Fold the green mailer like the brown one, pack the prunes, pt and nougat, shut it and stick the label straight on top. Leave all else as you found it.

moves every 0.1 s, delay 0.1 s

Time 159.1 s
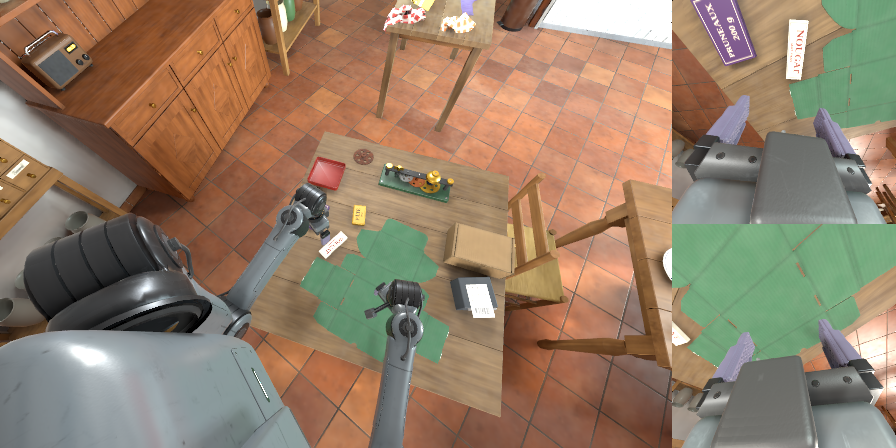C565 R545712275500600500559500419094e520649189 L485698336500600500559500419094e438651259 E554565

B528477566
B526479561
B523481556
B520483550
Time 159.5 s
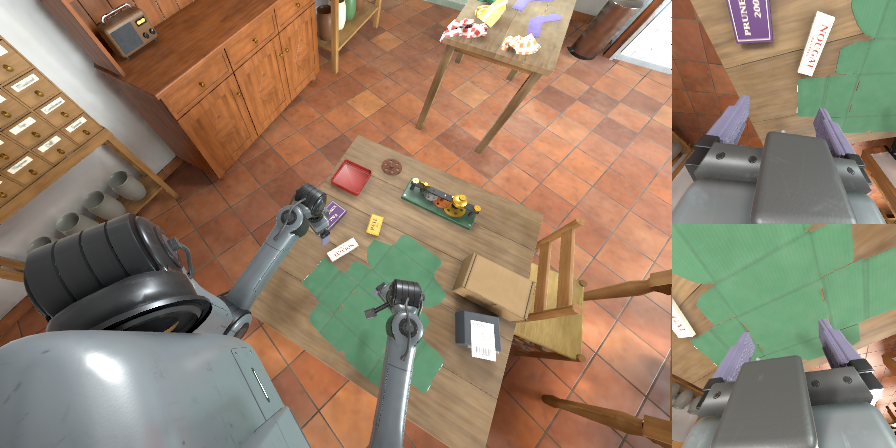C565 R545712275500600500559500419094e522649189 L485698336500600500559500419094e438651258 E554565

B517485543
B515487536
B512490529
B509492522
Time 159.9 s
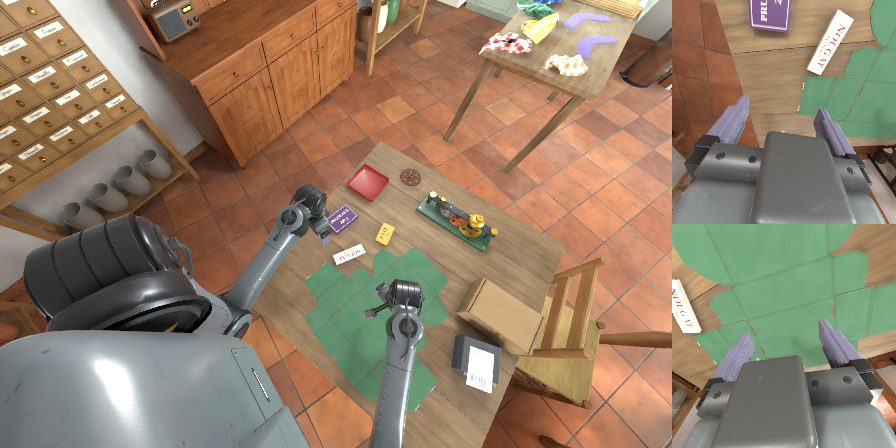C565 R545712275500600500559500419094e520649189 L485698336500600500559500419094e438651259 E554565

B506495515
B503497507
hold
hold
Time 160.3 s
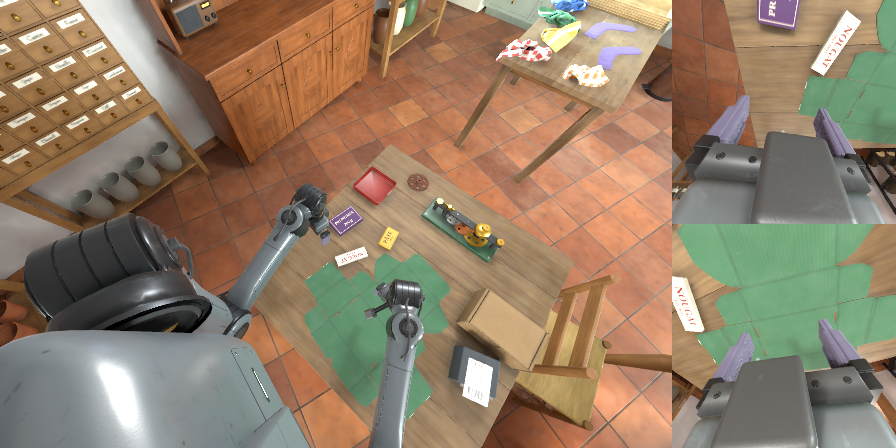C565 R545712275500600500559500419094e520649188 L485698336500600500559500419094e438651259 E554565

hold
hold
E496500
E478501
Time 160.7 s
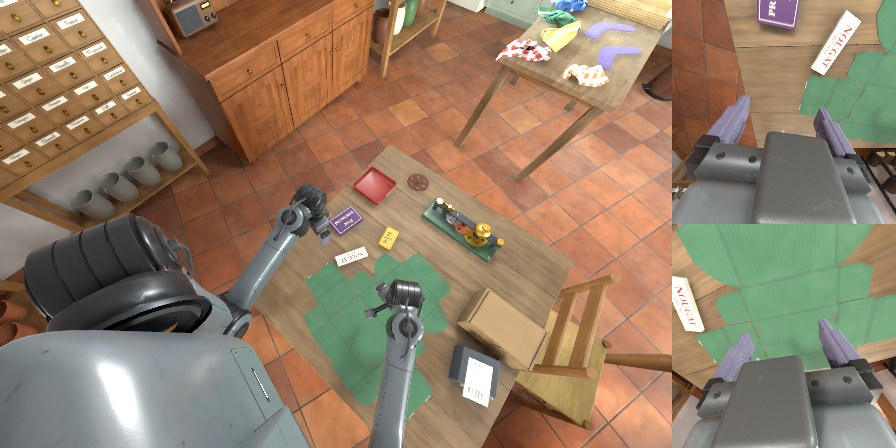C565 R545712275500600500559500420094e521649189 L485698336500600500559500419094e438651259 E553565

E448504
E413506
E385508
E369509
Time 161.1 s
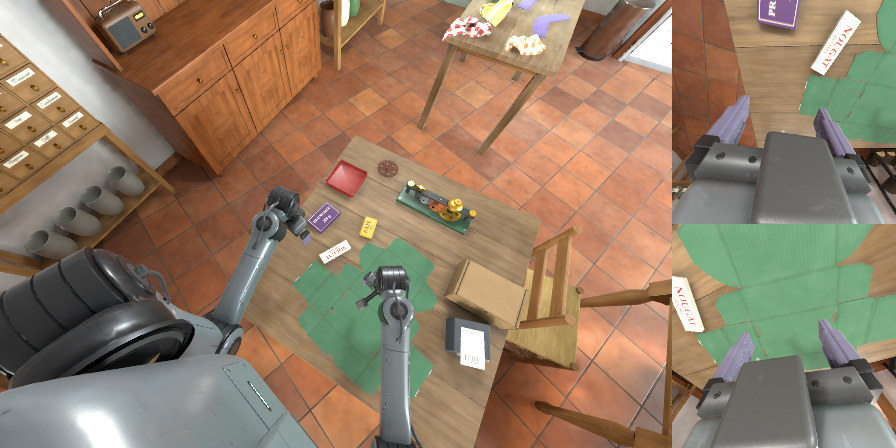C566 R531712287500600500581500441094e534649197 L455698326500600500581500441094e434651239 E536566

E367509
E381508
E408506
E444503
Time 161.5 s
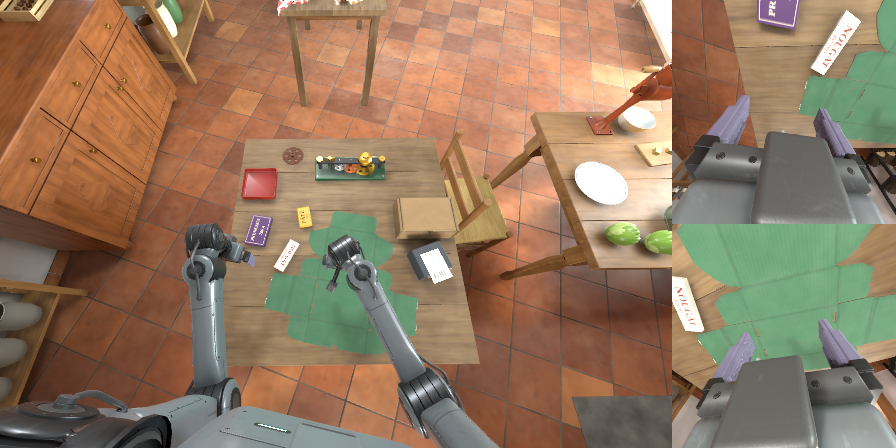C568 R501711295500600500600500491094e550648219 L416698291500600500600500491094e442651205 E505568

hold
hold
hold
hold
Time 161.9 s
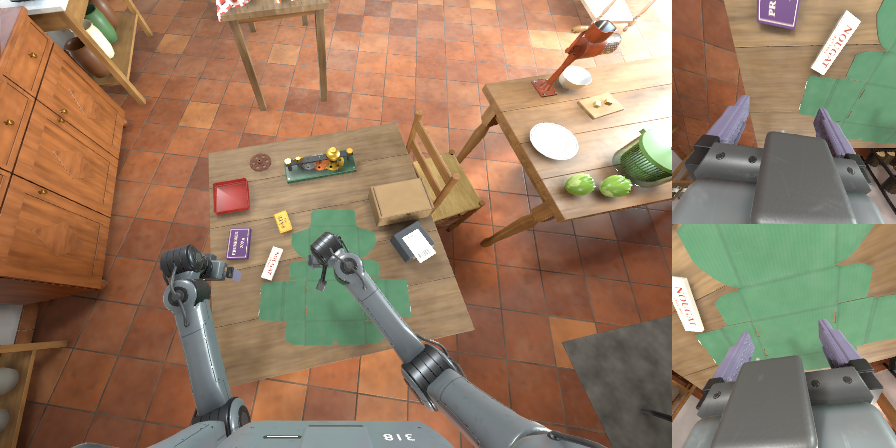C568 R496711295500600500600500500094e551648224 L411698283500600500600500500094e445651199 E500569

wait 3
L500501501
L501504503500500502500
L503508506501500504500e491500496
L506513507502499505500e489500494
L510517508503499505500e485499493
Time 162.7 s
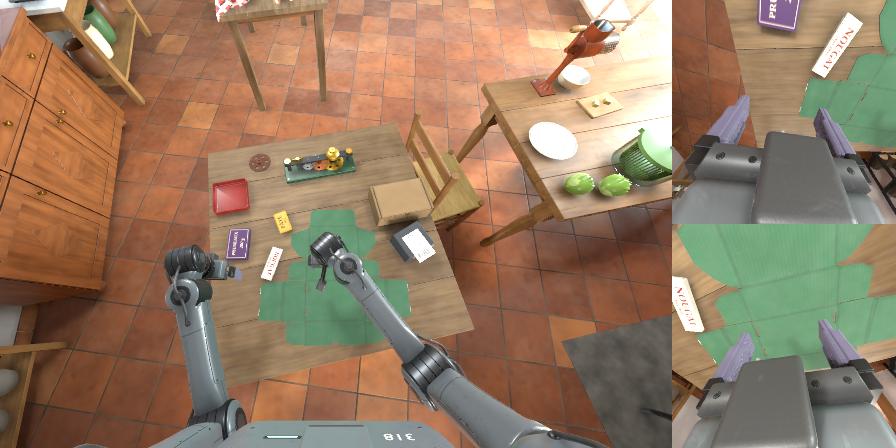C568 R496711295500600500600500500094e551648224 L412699284497600500600503500094e443651198 E500569

L514522506503500504500e481499492
L519526502503501503500e479498491
L524530496503501501500e478497490
L527532489502500498500e478496490
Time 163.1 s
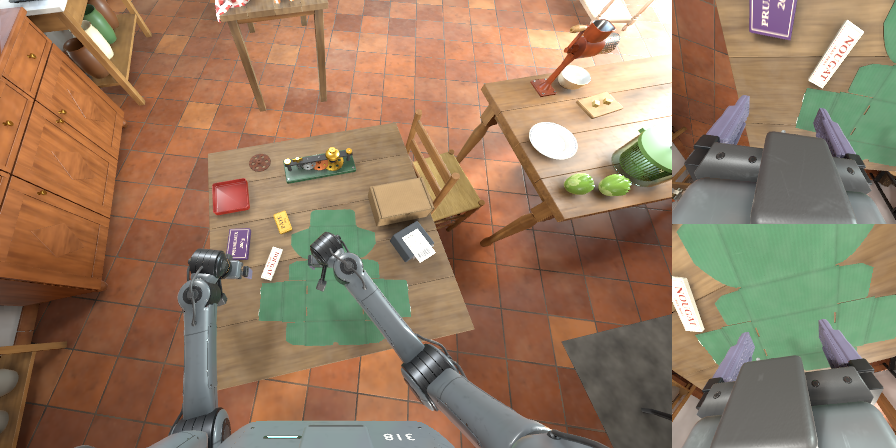C568 R496711295500600500600500500094e551648224 L418709286490599504600510501094e435650195 E500569

L528533481501500496500e479496490
L527531475499499495500e480496491
L525528471497499495500e483495492
L520523472496499495500e487495494
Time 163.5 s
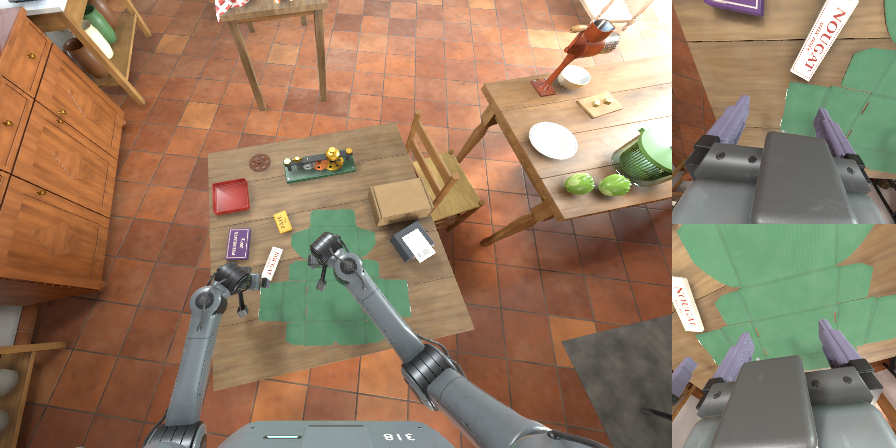C568 R496711295500600500600500500094e551648224 L431724277495600505600505501094e422647190 E500569

L514517476496499495500e490497496
L509510483e494498497
L504505492e498499498
Le501500500
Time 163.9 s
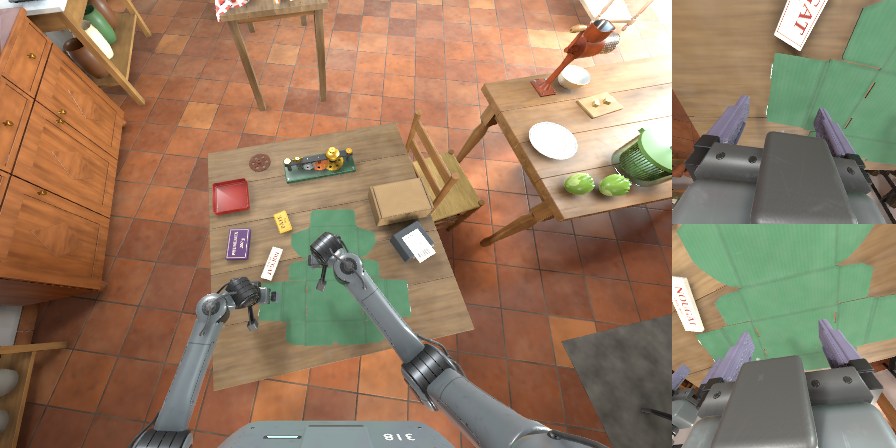C568 R496711295500600500600500500094e551648224 L437731268499600500600500502094e419646189 E500569

L500500500
hold
R500500500500500500460 L500500500499500500460
R508502498500500500460 L497501501499500500460
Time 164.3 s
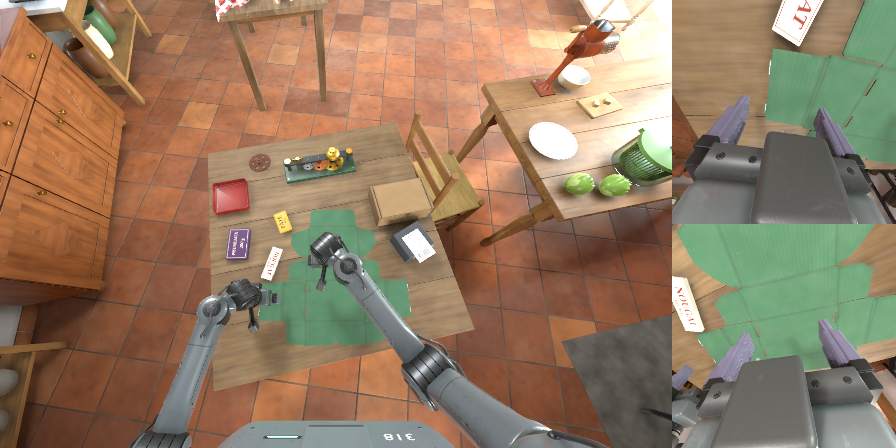C568 R496711295500600500600500500094e551648224 L437731268500600500600500502094e420646189 E500569

R521506494500500500460 L494502501500500500460
R535511489500500500460 L489504499500500500460
R547515485500499500460 L485506498500500499460
R553516484500499500460 L483507500500500499460
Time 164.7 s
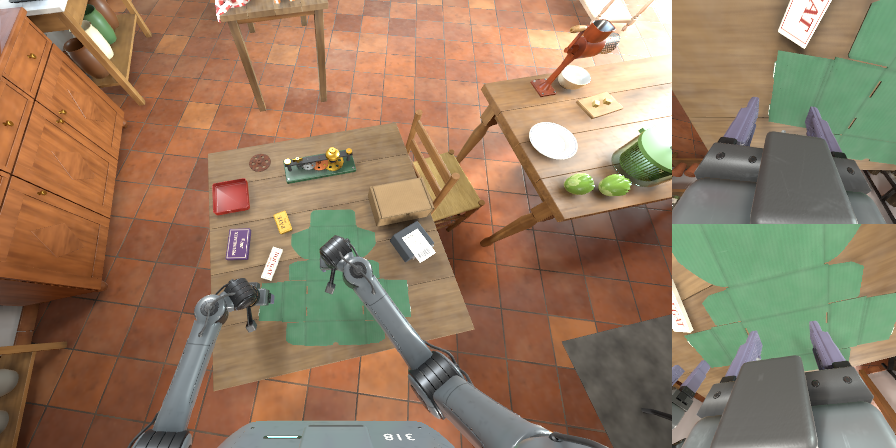C568 R504714293500600500600500500063e556650219 L434732268500600500600500502061e419646189 E500569

R554516484500500500460 L482507500500499500460
R554516484500500500466 L486509500500500500460
R554517484 L490512500500500500469
R555517484 L495514500
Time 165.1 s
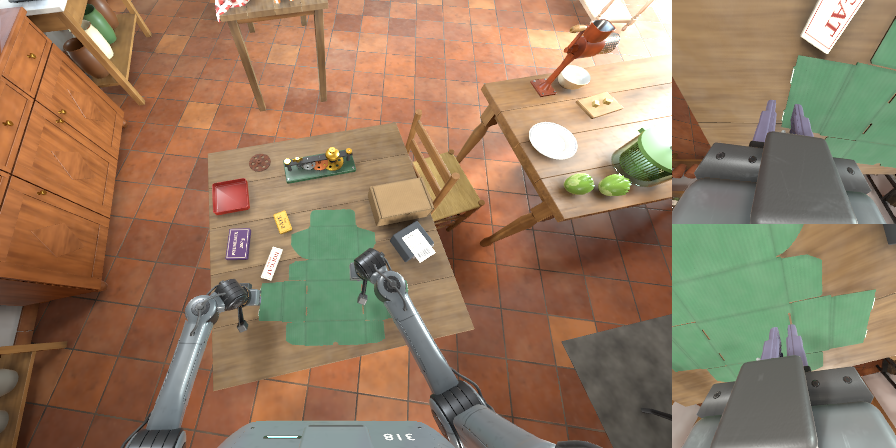C568 R528721285500600500600500501005e566651205 L427736268501600500600499502017e416646190 E500569

R554516484500499499500 L498513500
R554516484 L500512500
R554516484 L501511500
R554517484 L501509500
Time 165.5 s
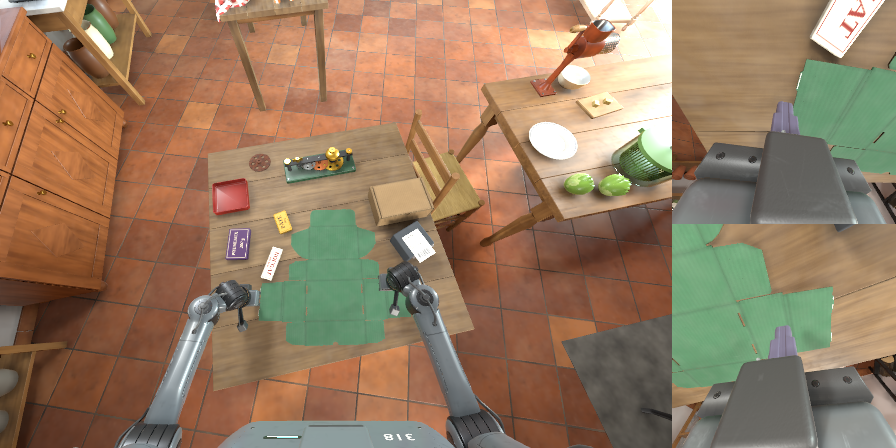C568 R555729277500600500600500502000e572649192 L426742268501600500600499503000e414645193 E500569

R553517485 L500507500
R540523488 L500506500
R521531493e517499507 L500505500
R508531498 L499505500
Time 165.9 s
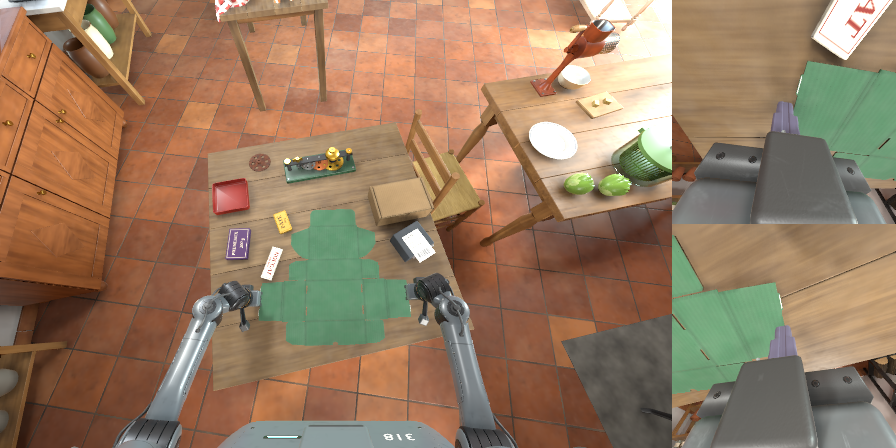C568 R573737272500600500600500502000e574648189 L426745268501600500600499503000e413645194 E500569

R502523500 L500505500
R499513500 L500504500
hold
R500504500
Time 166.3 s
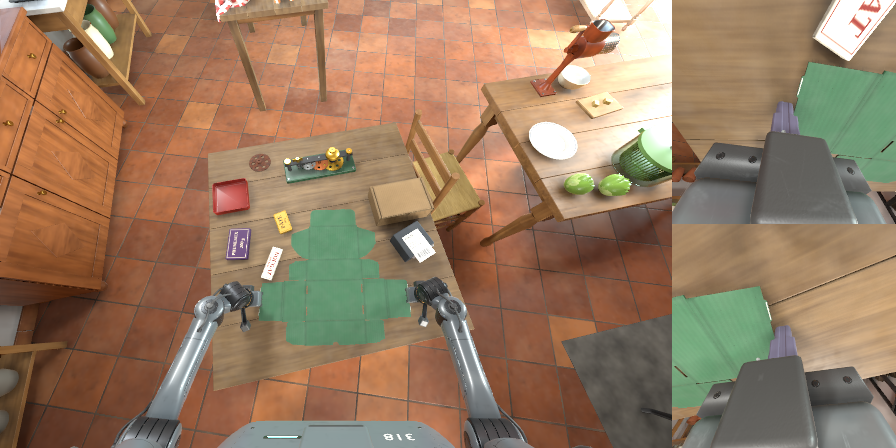C568 R575746271500600500600500502000e578649193 L426746268500600500600500503000e413645194 E500569

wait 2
R496503500 L504503500
R491502499 L509502500
R489500499 L512499500
R491497499500499501500 L508496500
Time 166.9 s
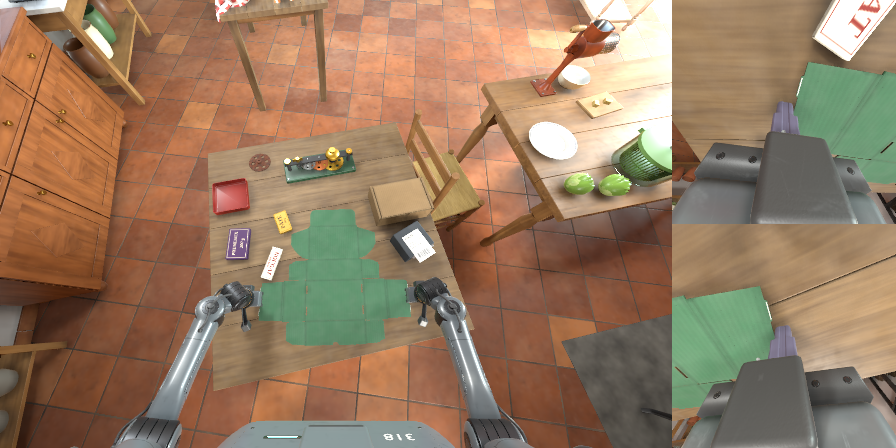C568 R574746271501600500600499502000e578649192 L427746268500600500600500503000e414646194 E500569

R493491500 L506491500
R492485500 L508486500
R489481500 L511482500
R487479499 L514479500
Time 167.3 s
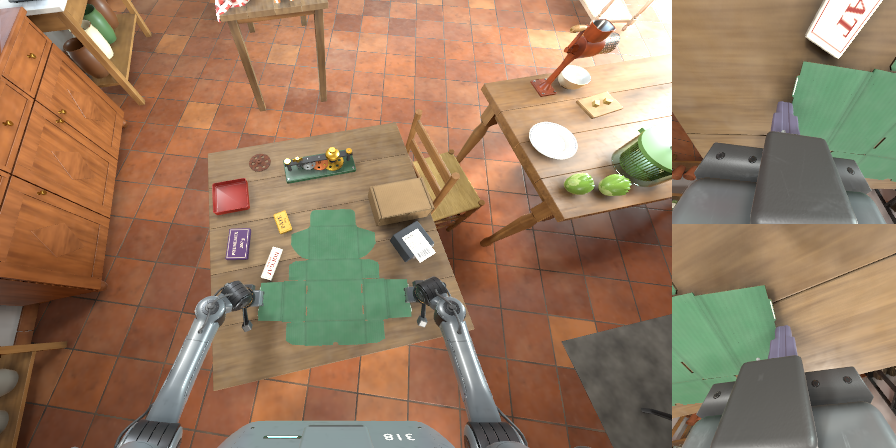C568 R573742271501600500600499502000e577648190 L428742268499600500600501503000e415645191 E500569

R483479499 L517479500
R479480499 L520481500
R476482499 L523483500
R474486499 L525486500
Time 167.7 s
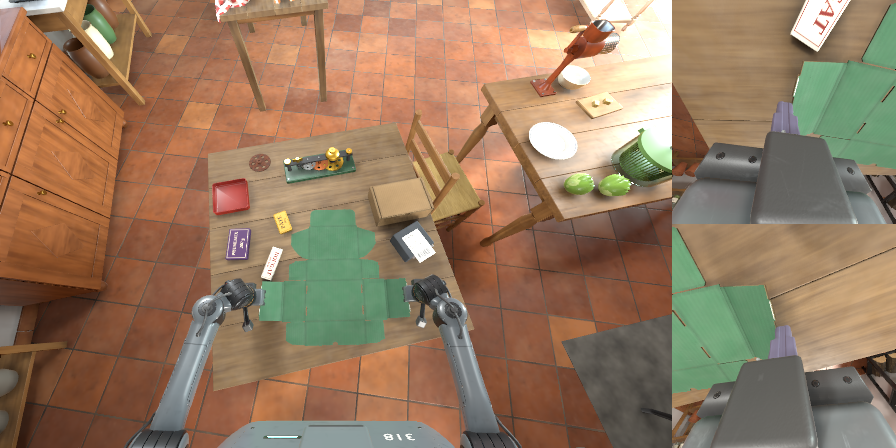C568 R568732271502600500600498502000e574648187 L433732268499600500600501503000e420646188 E500569

R474490499 L525490500
R476493499 L523493500
R495497499 L508498499
R518504500 L486506499e493499502
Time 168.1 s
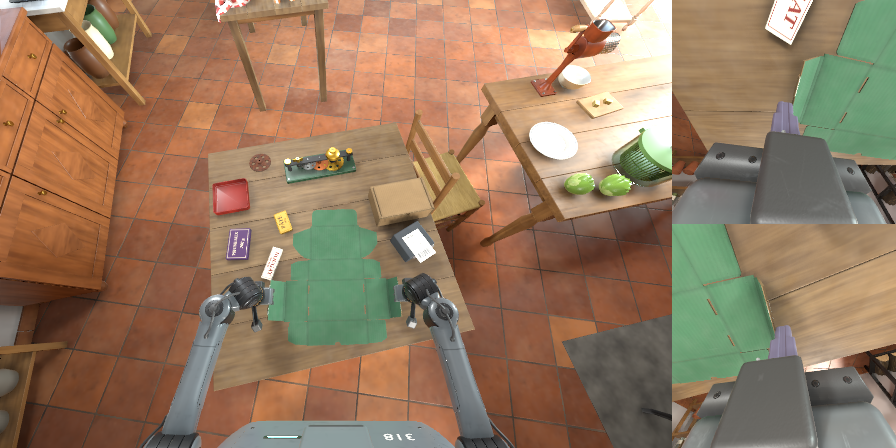C568 R559728271500600500600500503000e572648186 L441727268500600500600500503000e424647188 E500569

R530513500 L472515498
R530522501 L469522499
R521512501 L478512500
R510491501 L492491501
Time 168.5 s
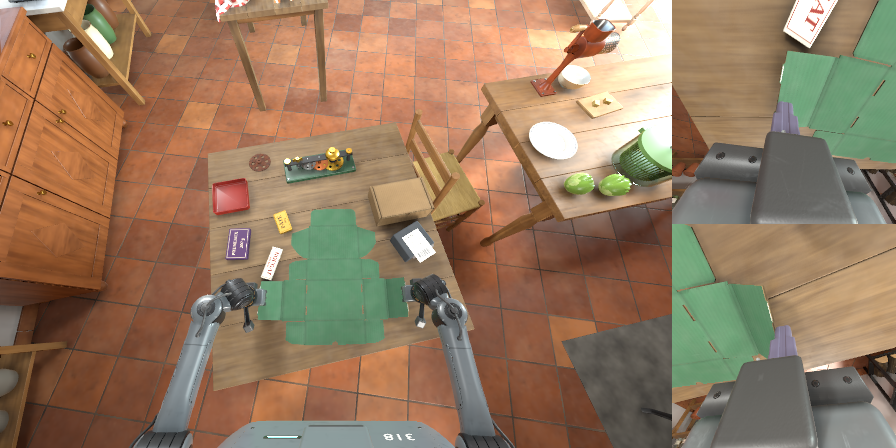C568 R571734271500600500600500502000e573648187 L430734268500600499600500503000e418646190 E500569

R492482508 L509483508
R473487520 L525488521
R463497535 L535497536
R461508543 L537508545
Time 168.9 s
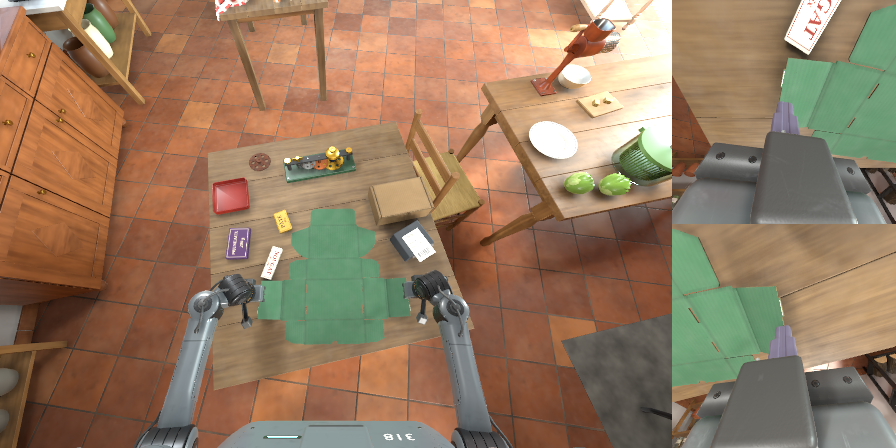C569 R564729277500600500600500502000e571650194 L436729274501600500600499503000e424649196 E500569

R466519543 L533518545
R473527542 L525526543
R482529532 L516529532
R491527517 L508528518
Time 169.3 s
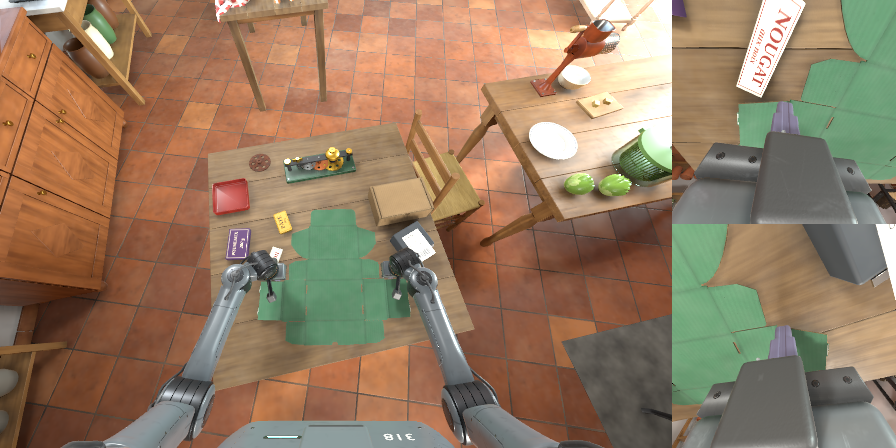C568 R551738295500600500600500502000e570650216 L449738293500600499600500503000e426649218 E500569

R495522504 L504523505
R497515499 L503515499
R494508500 L505507500
R490503499 L510503501
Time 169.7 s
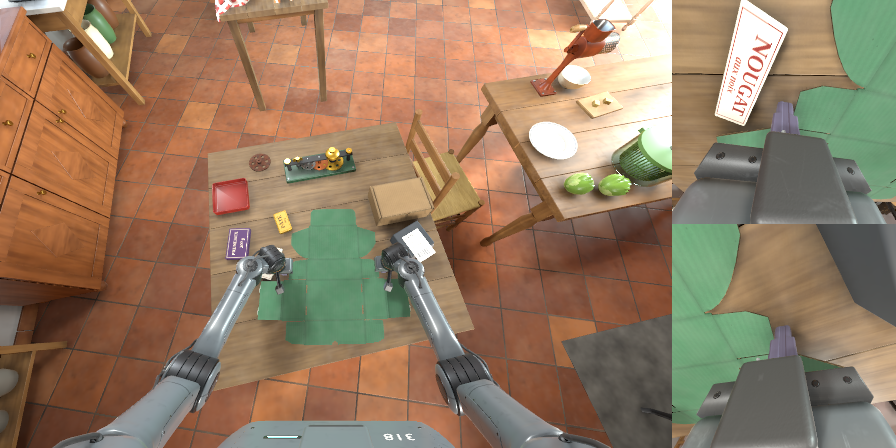C568 R549746298500600500600500502000e569650221 L451746296500600499600500503000e426648222 E500569

R488500500 L510500500
R492497499 L505497499
R492491499 L506490499
R492484500 L509483500
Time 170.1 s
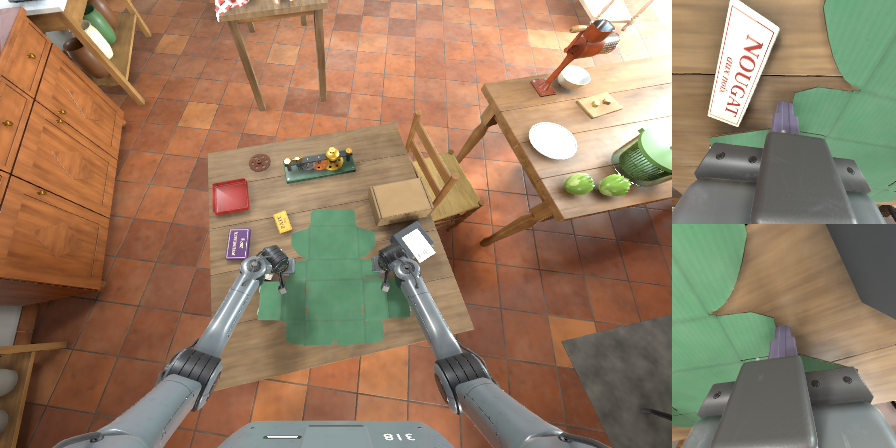C568 R547746298501600500600499502000e568650221 L453746296499600500600501503000e427649223 E500569

R489480500 L512480500
R486478499 L515479500
R492487499 L508488500
R507503500 L494503499
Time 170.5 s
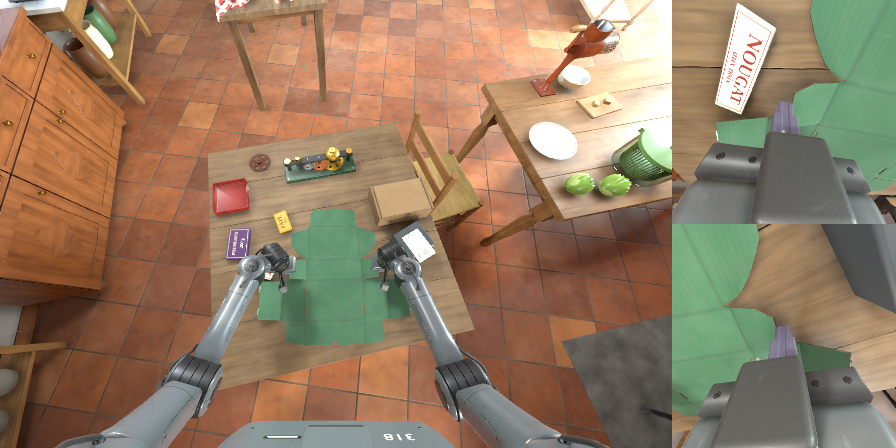C568 R545738298502600500600498502000e568650217 L455738296499600500600501503000e428649219 E500569

R513517500 L488517499
R509524500 L491525500
R503520500 L496520501
R501509500 L499509500
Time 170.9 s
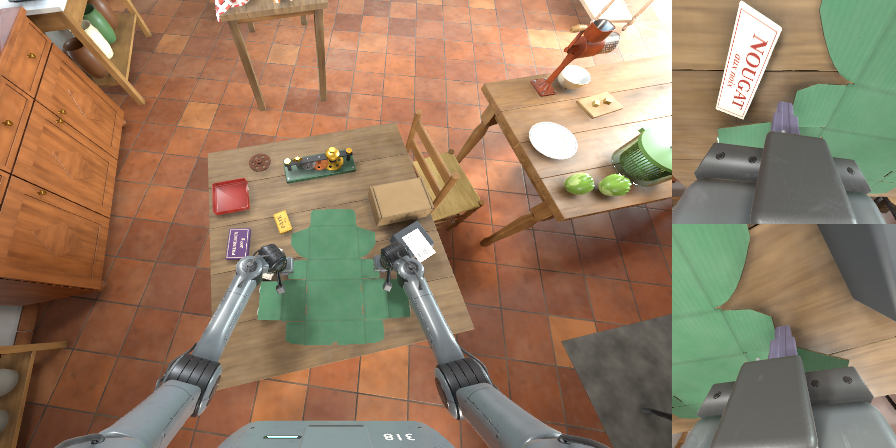C568 R548745298500600500600500502000e568650220 L452745296500600499600500503000e427649222 E500569

hold
hold
R500500500 L501500500
R496500500500501503500 L504500501500501498500
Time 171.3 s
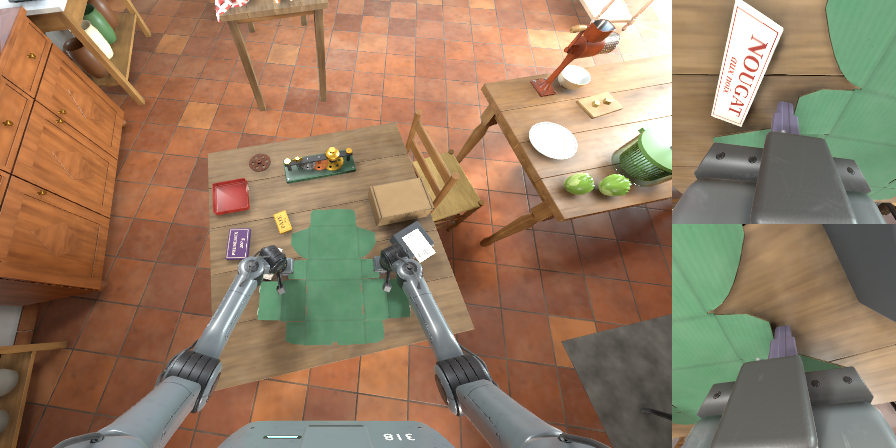C568 R548746298500600500600500502000e568650220 L452746296501600500600499503000e427649222 E500569

R491499500500501507500 L509499501500501494500
R490495500499500513500 L509494501500500486500e504501498
R490489500500500520500 L510489500501500479500
R486484500500500523500 L512484500501500477500
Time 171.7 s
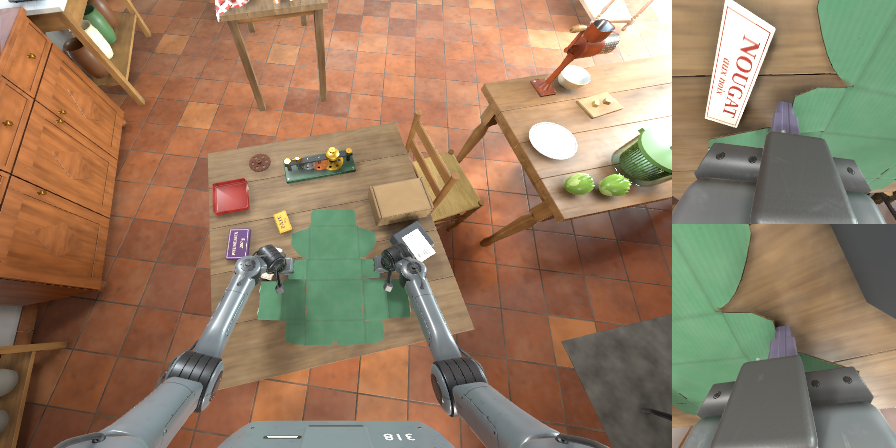C568 R546745298490599499599510501000e565650219 L454745296511599500599489502000e428649222 E500569

R483482499500500523500e476497509 L517482500500500478500
R479481499500499518500 L521481500500500482500
R476482499500500512500 L523482500500500488500
R474488499499500504500 L524488500500500496500
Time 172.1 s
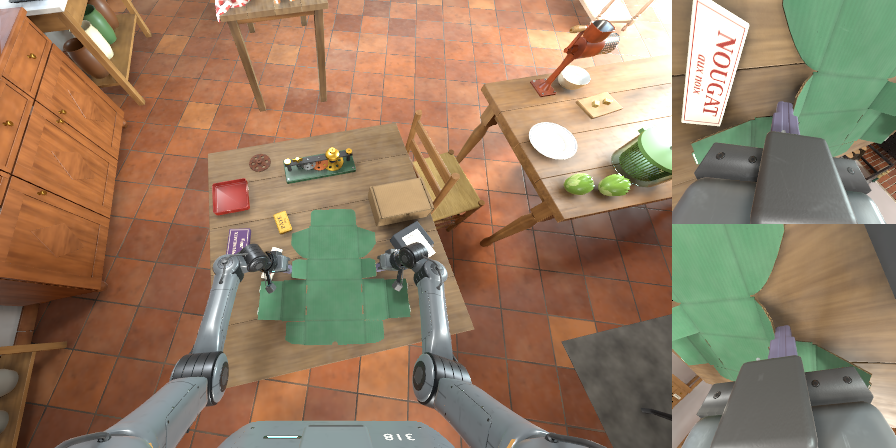C568 R540737298460591500591540502000e555650221 L460737296540591500591460502000e432649223 E500569

R472495500500500497500 L527495501500500502500
R472501500500500490500 L530502500500500510500
R472508499500500484500 L528508500500500516500
R474515499500500481500 L526515500499500520500
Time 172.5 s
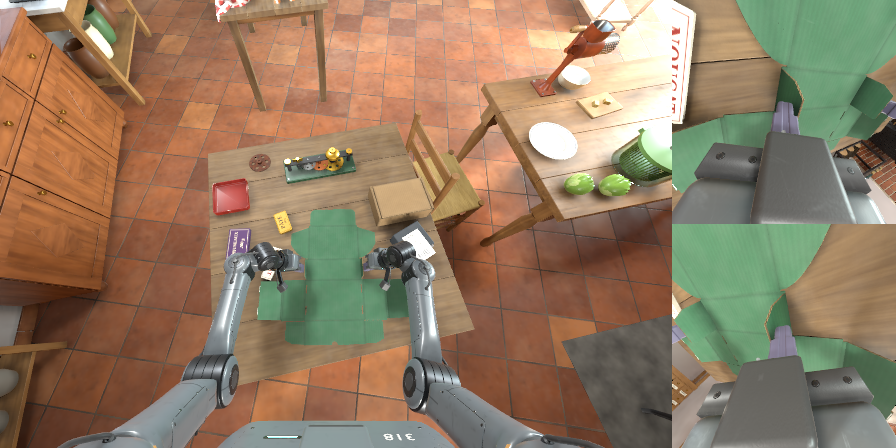C568 R527735298465594499594535501000e553650217 L473735297535594500594465502000e438650221 E500569

R479521498501500479500 L521520500499500521500
R487522499501500481500 L513522500500500519500
R495518499501500485500 L504518499501500515500
R503500500500500491500 L495500499500500509500
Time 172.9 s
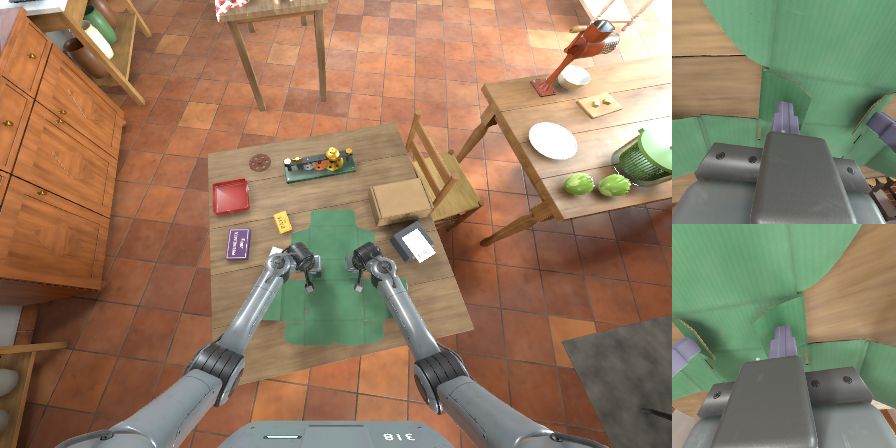C568 R519742297491600500600509501000e557649223 L481742297509600499600491502000e439649226 E500569

R510482499500500496500 L489482499500500504500
R522475497 L478475497
R533477494 L467477493
R540486484 L460487482
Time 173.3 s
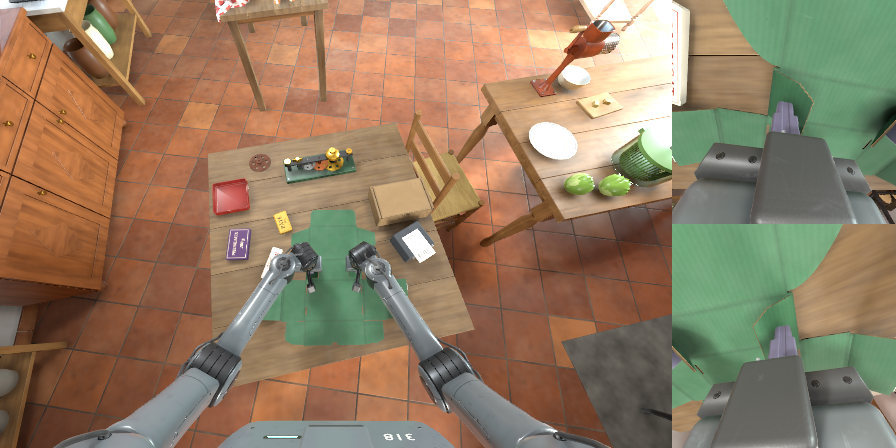C568 R524737297500600500600500501000e561650221 L476737296500600500600500502000e436649224 E500569

R541496471 L459496470
R537502454 L464502452
R529504442 L473505441
R521506436 L481506435
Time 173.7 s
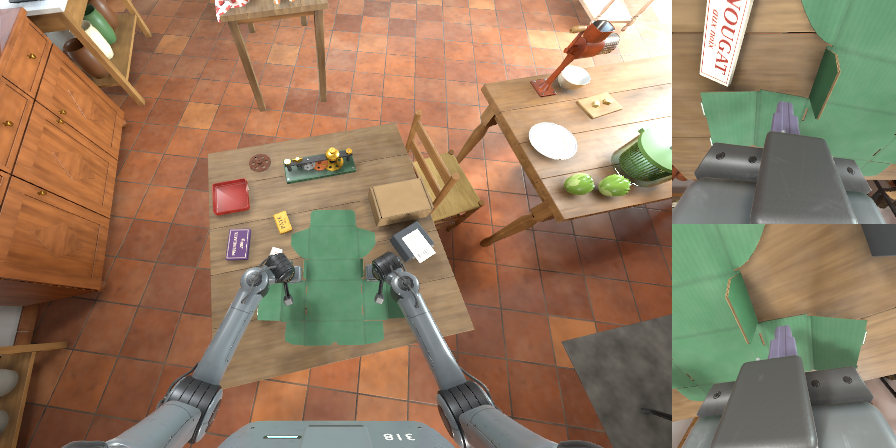C568 R542734282500600500600500501000e572650197 L458734280501600500600499502000e424649200 E500569

R516508436 L487507435e466485455
R512510439 L491510438
R509513443 L493513443
R506517455e522487479 L496517455
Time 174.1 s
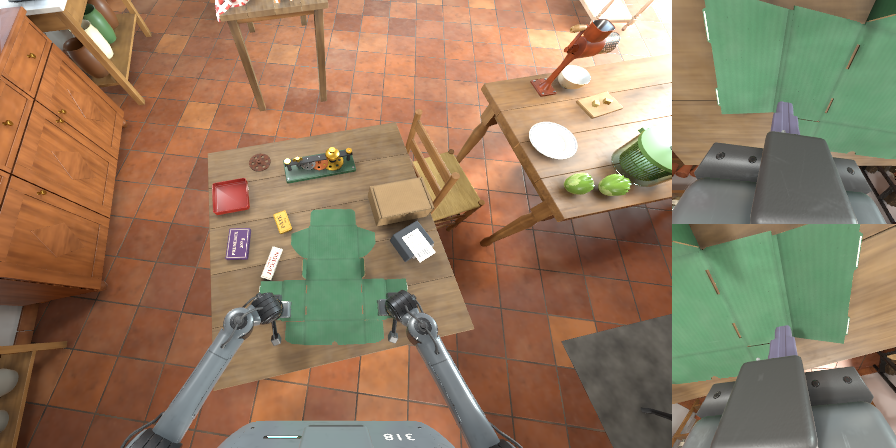C568 R549738254500600500600500501000e582643177 L453738252500600500600500502000e410642183 E500569

R503519470 L499520470
R500517488 L500517488
R497513497 L502513497
R493507500 L507507501
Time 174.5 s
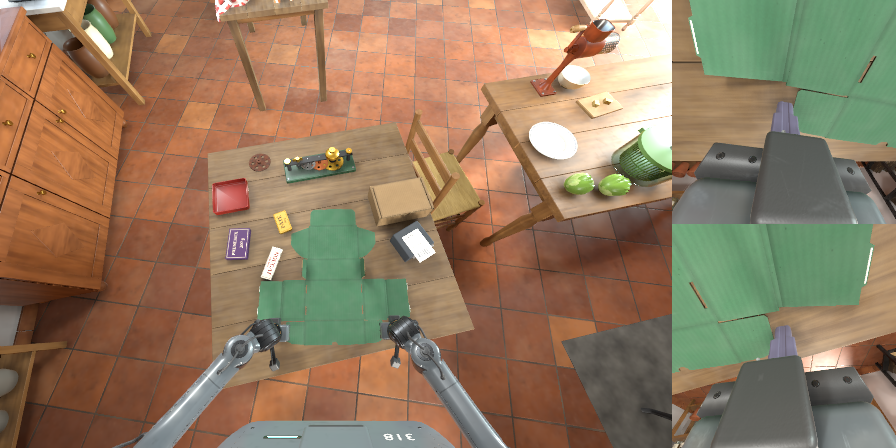C568 R550745243500600500600500501000e586642176 L452745241500600500600500502000e407640183 E500569

R490502500 L511502501
R490499500 L510499500
R491495500 L505495500
R491488500500499501500 L507487500
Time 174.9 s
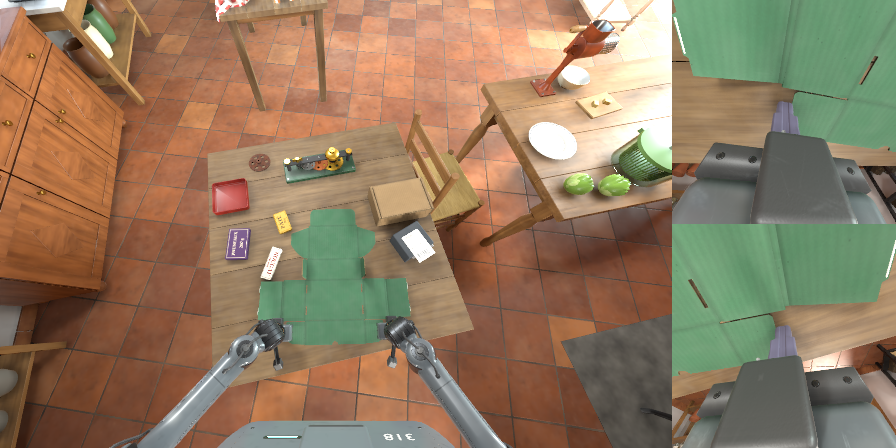C568 R548746243501600500600499501000e586642177 L454746241499600500600501502000e407641183 E500569

R491482500 L510481500
R487479500 L514479500
R486480500 L514481500
R497493500 L503493500
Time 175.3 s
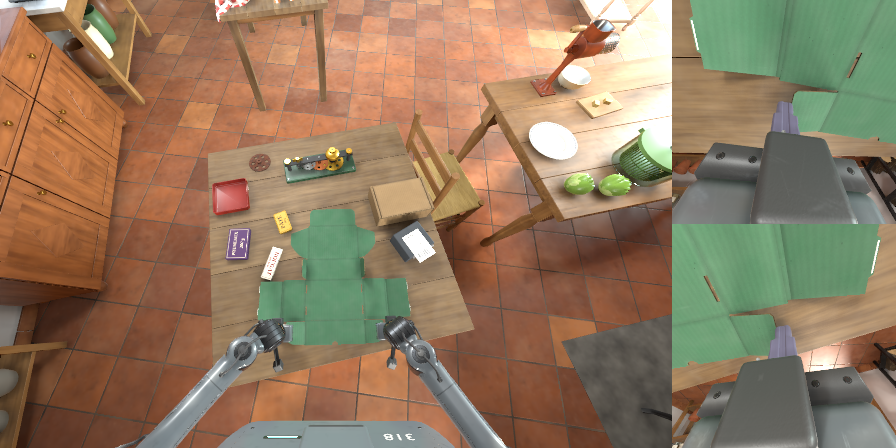C568 R546738243502600500600498502000e587641175 L456738241499600500600501502000e407639180 E500569

R510508500 L490508499
R512520500 L488520500
R505525500 L494525501500500500500
R501517501 L499517501
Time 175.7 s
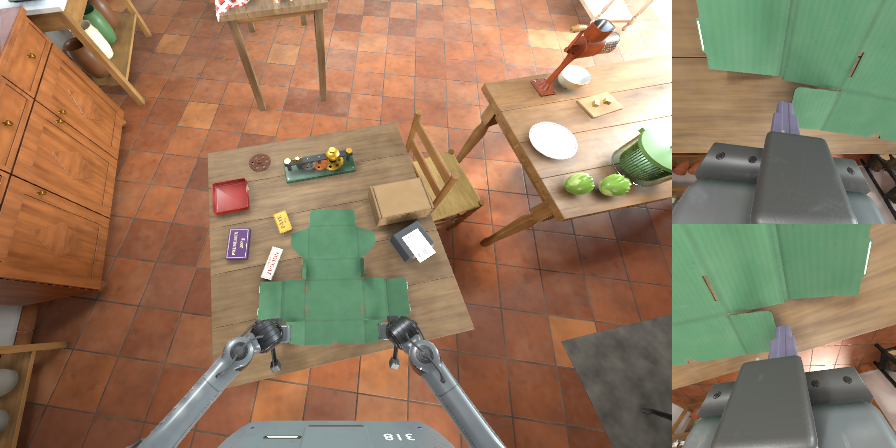C568 R549743243500600500600500502000e586642175 L453743241500600500600500502000e407640182 E500569

hold
hold
hold
R496499501500500503500 L504500500500499497500
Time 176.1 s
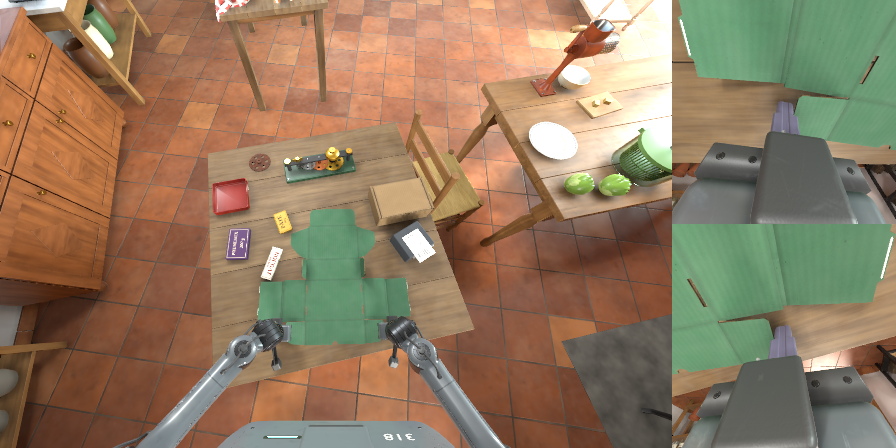C568 R549746243500600500600500502000e585642176 L453746241500600500600500502000e407640182 E500569

R491499502500500507500 L509499500500499493500
R491494502500500514500 L509494500501500486500e504498490
R490488501500499520500 L510488500501500480500e502496488
R487484499499500523500 L512484499501500477500
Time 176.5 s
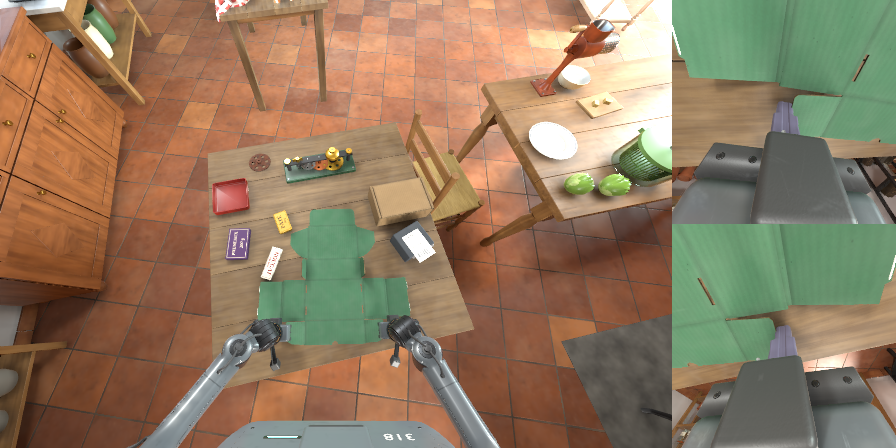C568 R547745244489599500599511502000e580642173 L455745241511599500599489503000e409640179 E500569

R484482498499500523500e472505504 L516481499500501477500
R480480498500500518500 L521479499500501482500
R477481498500500512500 L524481500500500488500
R474488499500500504500 L526488500500500495500
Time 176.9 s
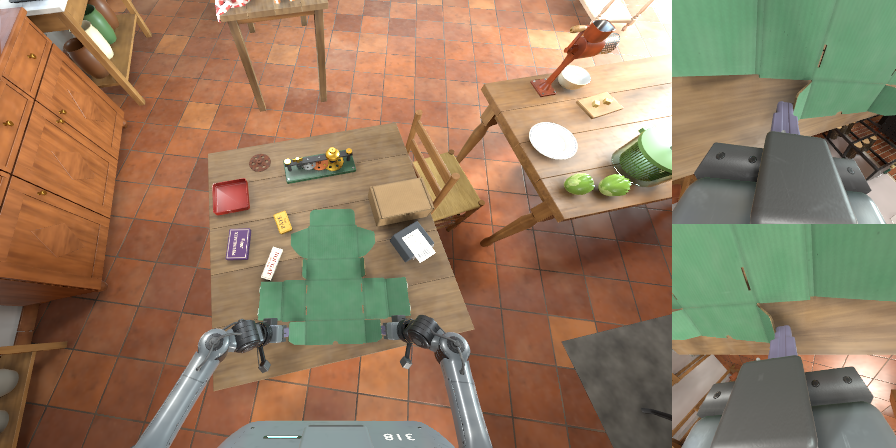C568 R541737243460591499591540502000e568643172 L461737241540592501592460502000e409639177 E500569

R472496500500500497500 L527496501500500503500
R471503501500500490500 L529503501500500510500
R472508500500500485500 L529508501500500515500
R475513500500500482500 L525513501499500519500
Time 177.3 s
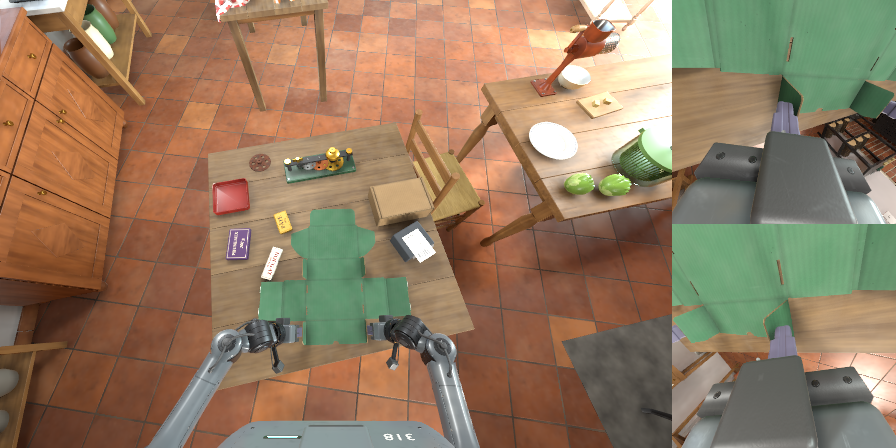C568 R528735243465594499594535502000e566642169 L474735242535594501594465502000e416642176 E500569

R480517499501500480500 L520518501499500520500
R488520499501500482500 L513520500500500518500
R495520498501501485500 L505520500500500516500
R505503499500501489500 L496506499500500511500
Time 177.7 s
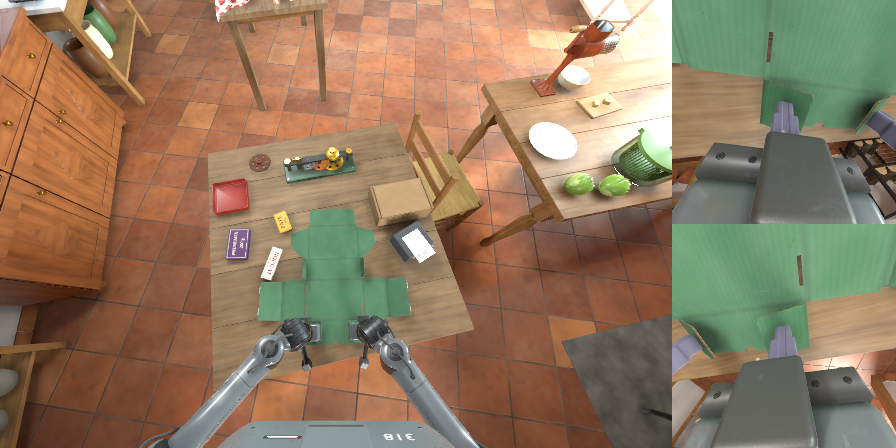C568 R520742243492600500600508503000e576646182 L482743242508600500600492503000e419646189 E500569

R517479500500500494500 L489485499500500505500
R529471505 L480477497503500502500
R540475511500500500514 L473480496507500501510
R536479527499500500500 L467483496511500501506
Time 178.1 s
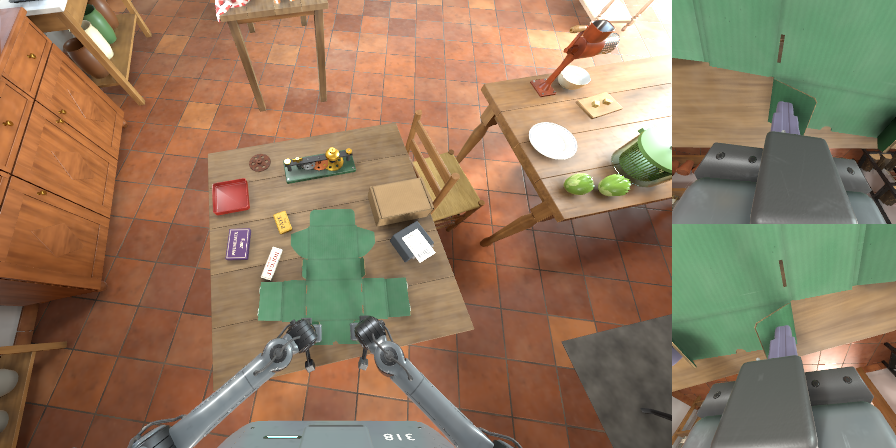C568 R527736244500600500600500502000e582645181 L477738241500600502600500503000e414645188 E500569

R522482544497500499524 L466486494515500500514
R509486552497500500500 L473488492517500500500
R502489549497500500500 L485490489517500500500
R501491545497500499508 L494491485518500500516
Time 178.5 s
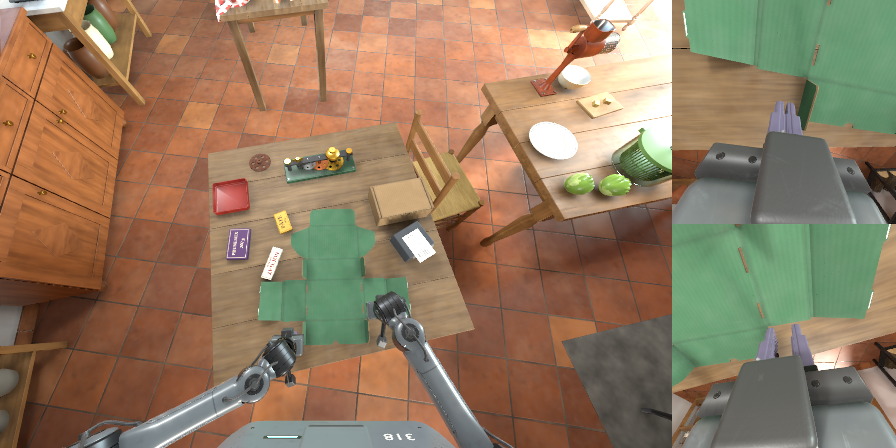C568 R538728260499600497600501502024e574647183 L464732238500597522600500502010e394635192 E500569

R495492550497500499500 L496490483521500501500
R488493555496500500506 L497489484524499501526
R485495557496500500500 L507491487524499501500
R484496557497500500506 L518493490523500501533e536512468
